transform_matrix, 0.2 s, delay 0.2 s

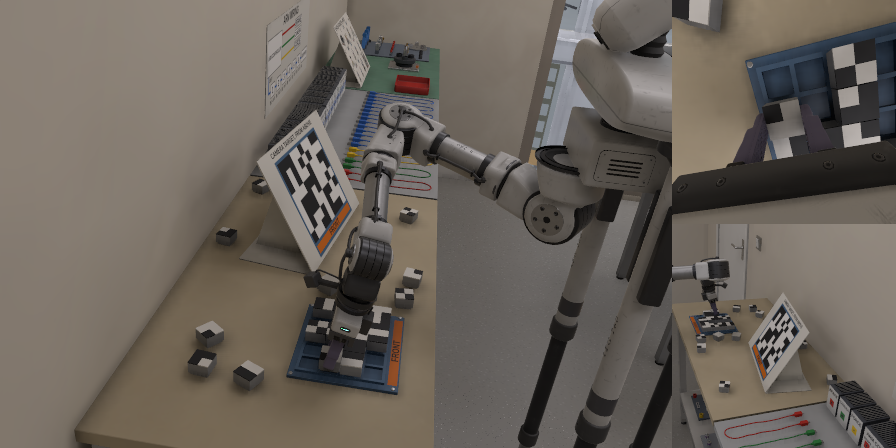R 626 179 44, 23 0 -97, -1 -100 0, 40. Base. Camera 546 1118 818, 9 -88 -47, -99 -14 7
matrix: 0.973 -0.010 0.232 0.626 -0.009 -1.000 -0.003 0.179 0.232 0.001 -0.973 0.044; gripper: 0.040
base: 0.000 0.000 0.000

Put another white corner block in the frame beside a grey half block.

matrix: 0.972 -0.009 0.233 0.626 -0.008 -1.000 -0.002 0.179 0.233 0.000 -0.973 0.038; gripper: 0.055
